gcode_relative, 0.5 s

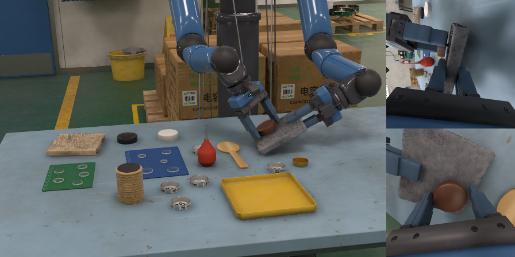R 553 66 855, -3 50 -87, 57 -71 -42, 69. L 570 144 867, 5 -86 -50, -3 50 -87, 23. Base. Camera 2040 -29 1372, -94 -7 -33, -6 100 -3

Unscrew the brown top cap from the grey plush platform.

T1 G91 G1 X0.3 Y-0.6 Z0.8 A0.1 B-0.9 C1.5 S49.4
T2 G91 G1 X0.0 Y0.0 Z0.0 A0.0 B0.0 C0.0 S0.0
